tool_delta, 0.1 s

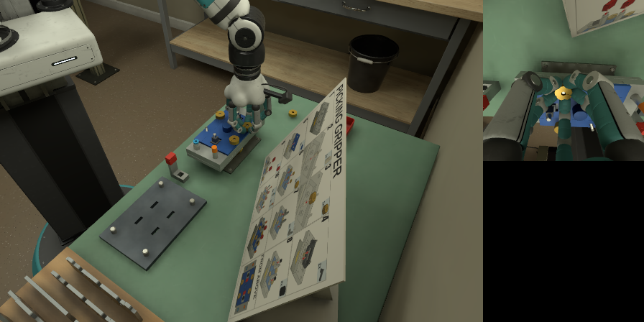R 6 555 644, 0 100 1, -99 0 -10, 19, tips 0 -17 147, 15 -8 146, 12 13 146, -8 15 146, -17 -3 147. Base. Camera 636, -1 73 68, 100 2 0

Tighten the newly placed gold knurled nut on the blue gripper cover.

R500500499500500500485t500515492i483510489m482487487r508482488l524500486 B500500500
